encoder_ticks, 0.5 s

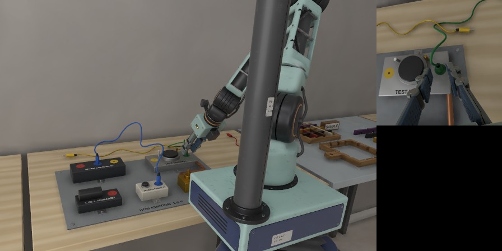R joints 57 40 48 142 18 -26 -55, 485 -36 66, 60 10 -79, 17 -98 0, 32. Torso joints 403. Base. Camera -506 491 524, 84 -44 -31, -44 -89 6
2699,2506,2593,3663,2258,1751,1426,32,403,0,0,2048

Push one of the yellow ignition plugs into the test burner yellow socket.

2564,2264,2466,3619,2329,2038,1423,32,403,0,0,2048
